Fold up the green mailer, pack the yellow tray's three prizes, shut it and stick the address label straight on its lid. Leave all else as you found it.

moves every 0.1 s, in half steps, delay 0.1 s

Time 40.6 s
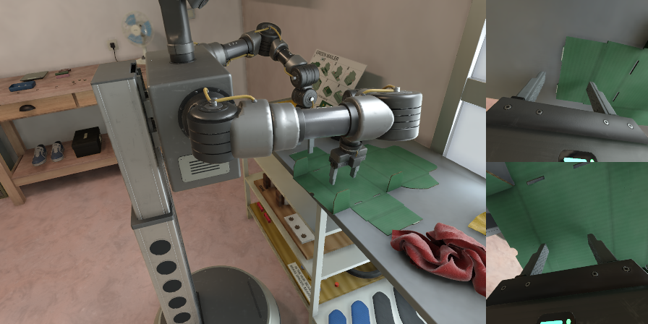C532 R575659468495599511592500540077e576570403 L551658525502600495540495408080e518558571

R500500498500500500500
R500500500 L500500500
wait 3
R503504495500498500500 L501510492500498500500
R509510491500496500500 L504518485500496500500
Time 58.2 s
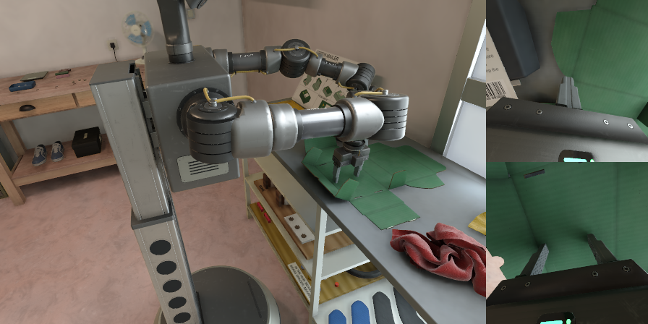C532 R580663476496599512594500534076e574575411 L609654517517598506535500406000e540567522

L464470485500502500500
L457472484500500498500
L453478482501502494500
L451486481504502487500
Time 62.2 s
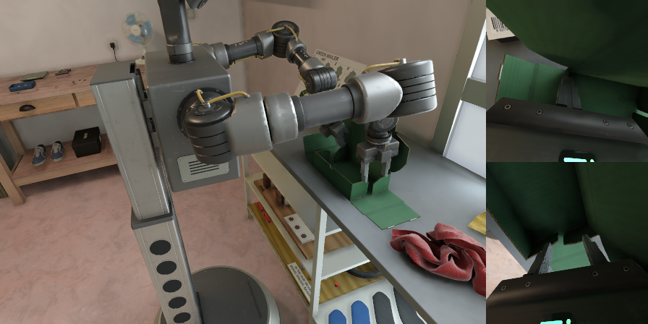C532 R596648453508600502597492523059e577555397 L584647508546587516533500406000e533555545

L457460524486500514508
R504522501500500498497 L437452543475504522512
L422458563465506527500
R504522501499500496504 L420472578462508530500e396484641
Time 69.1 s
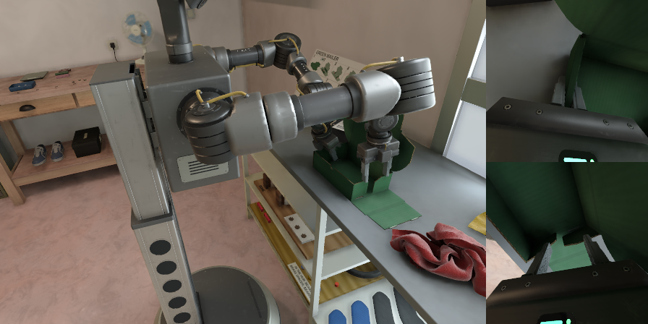C532 R596648454510600502597490523061e576554398 L577660505540590517537501407009e535564543

L509494505504498483500
hold
hold
hold
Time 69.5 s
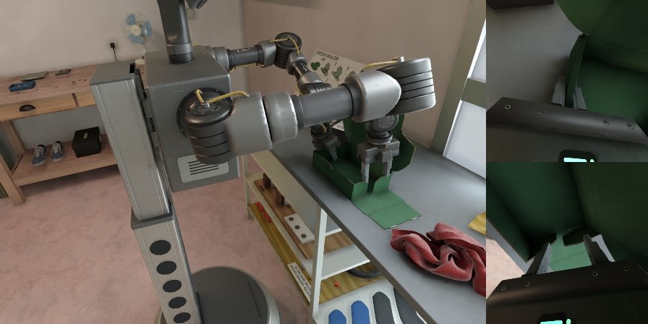C532 R597648454509600502597490523062e576554398 L577659505542589518538501408009e535564542

hold
hold
L508496503501500490510
L508496503501500490505
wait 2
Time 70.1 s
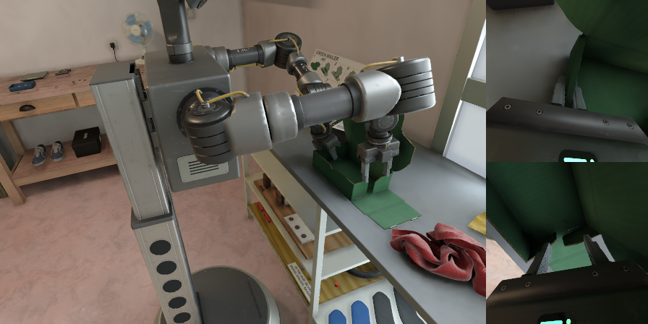C532 R597648454509600502597490523062e576554398 L577659505542589519538502407012e535564542

hold
hold
R500524498
hold
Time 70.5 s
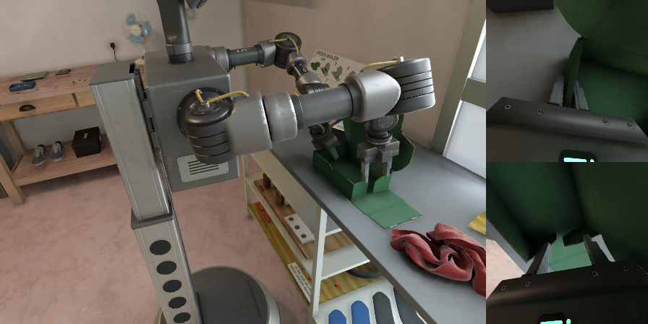C532 R596648454510600502597490523061e576554398 L577658505546587519538500408014e535564542

L502502502502500500496
hold
hold
hold
hold
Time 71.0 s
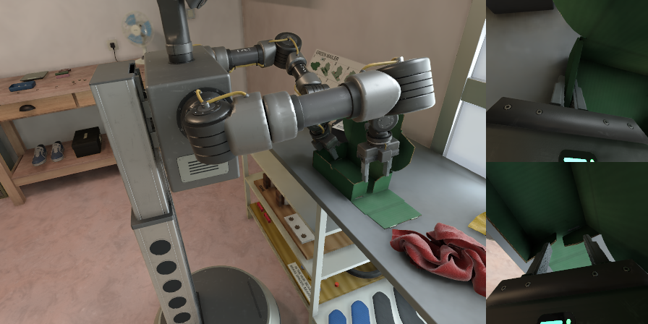C532 R596648454509600502597490523061e576554398 L577658505546587519538500407010e535564542

hold
L504506501501498494500
L504508501503498490500
L504510501504500487500
L504510501506500487500
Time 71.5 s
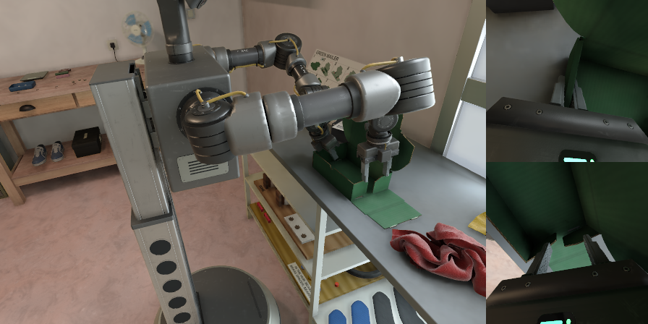C532 R596648454510600502597490523061e576554398 L577659505548586519538500408011e535565542

L504518501507500489500
L502526502
L502534500
L502538500
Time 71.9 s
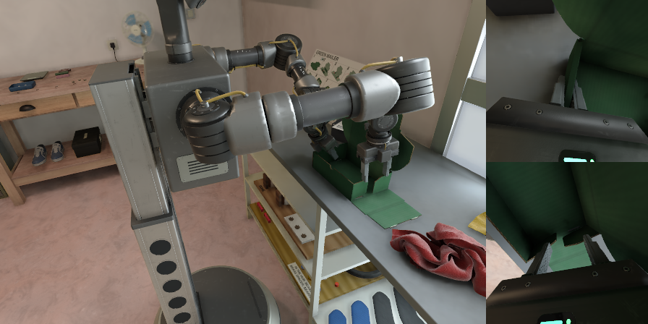C532 R596648454510599503597490523061e577554399 L577659506550584521539500408010e535566541

L502538500
hold
hold
hold
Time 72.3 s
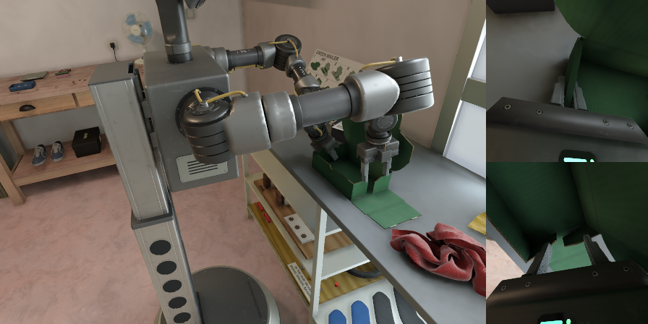C532 R596648454510599503597490523061e577554399 L577659506549585520539500408010e535566541

L504538501
L504544501
hold
hold
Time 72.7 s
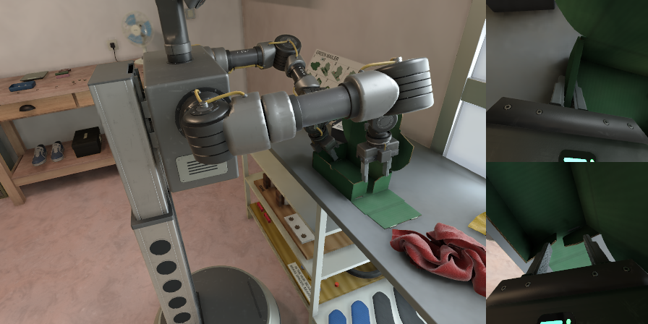C532 R596648454510599503597490523061e577554399 L577660505549585520539499408011e535566542

hold
hold
L504544501
hold
L506544501
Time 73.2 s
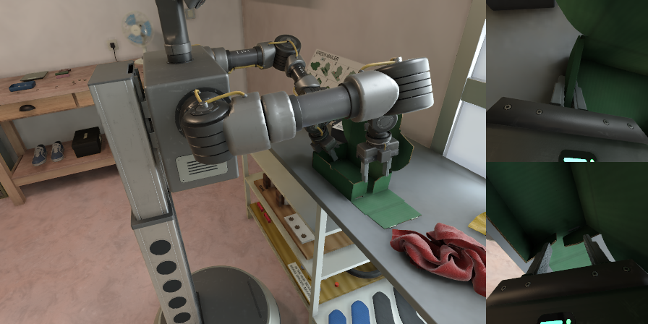C532 R596648454510599503597490523061e576554399 L577660505548586519539499408010e535566542

hold
hold
L506544503
L506546503
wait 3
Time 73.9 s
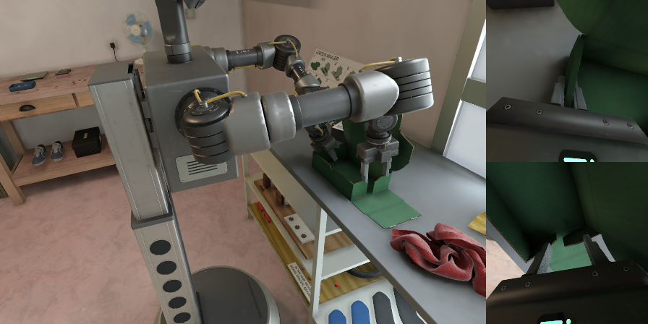C532 R596648454510599503597490523061e576554399 L577660505547586519538499408010e535566542

L506534501507500489500
L504524501505500491500e506512483
L506514501503498494500
L506504501503500495500
L506502501503500495500
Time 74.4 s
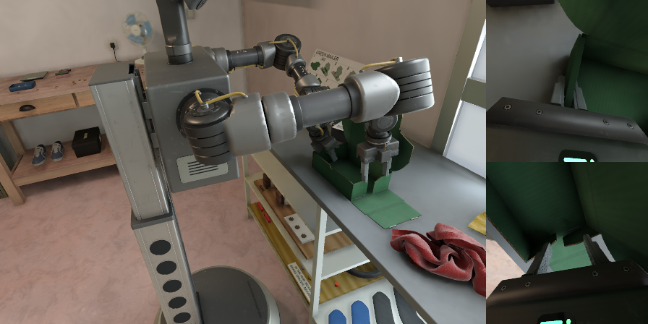C532 R596648454510600502597490523061e576554398 L576660505545587518539499408010e535565542

L508502501503500494516
hold
L506504501
hold
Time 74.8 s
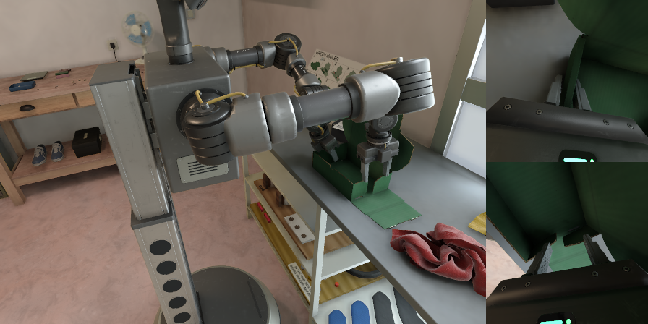C532 R596648454510600502597490523061e576554398 L577660505546587518539499408027e535565542

hold
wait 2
L504506499502500500510
L507500493497502506500
L512494484491504511508
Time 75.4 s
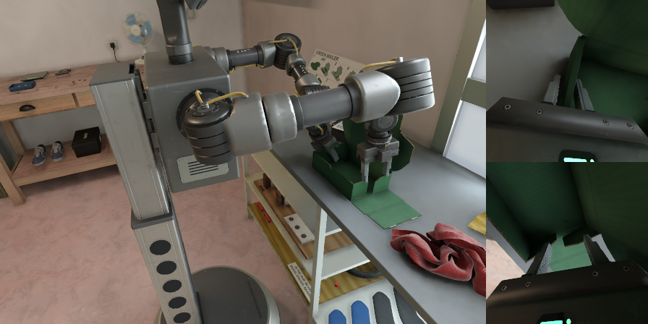C532 R596648454510600502597490523061e576554398 L577660505546587518539499408027e535565542

L513502488492500515500
L510514497498498516491
L503518504502498512500
L501512508501500504490
